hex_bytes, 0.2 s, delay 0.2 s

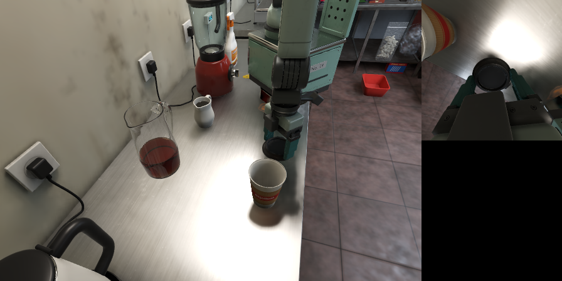R 150 465 458, 0 100 0, -44 0 90, 78. Camera 534, -6 68 73, 100 9 0

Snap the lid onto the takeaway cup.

8FE7576478008008002FE
